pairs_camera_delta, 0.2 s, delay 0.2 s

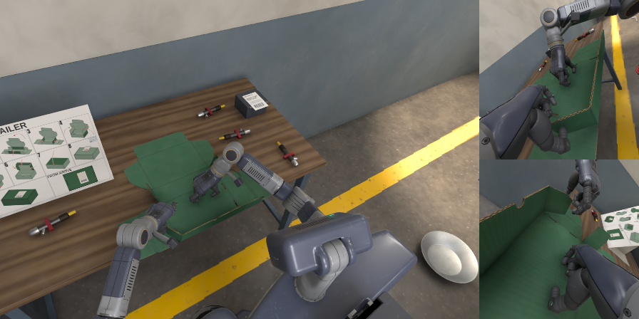R -134 154 1292, -10 64 76, -87 31 -38, 30, tips 16 16 107, 16 77 107, 6 43 74, -10 40 66, -22 39 60. L -243 218 1151, -1 46 89, -34 83 -44, 30, tips 16 -15 107, 16 -78 107, 6 -43 74, -10 -40 66, -22 -39 60. Base. Camera 1085, 9 -65 -75

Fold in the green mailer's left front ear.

R: position x=+1 y=+8 z=+8 rotation rx=-0.6 ry=+0.2 rz=-0.1 grip=+1 thumb thumb_x=+2 thumb_y=-2 thumb_z=+0 index index_x=+0 index_y=+0 index_z=+0 middle middle_x=+0 middle_y=+0 middle_z=+0 ring ring_x=+0 ring_y=+0 ring_z=+0 little little_x=+1 little_y=+0 little_z=-1 | L: position x=+30 y=-10 z=+24 rotation rx=-4.4 ry=+9.7 rz=+13.7 grip=-1 thumb thumb_x=+0 thumb_y=+0 thumb_z=-1 index index_x=+0 index_y=+0 index_z=+0 middle middle_x=+0 middle_y=+0 middle_z=+0 ring ring_x=+0 ring_y=+0 ring_z=+0 little little_x=+1 little_y=+0 little_z=-1
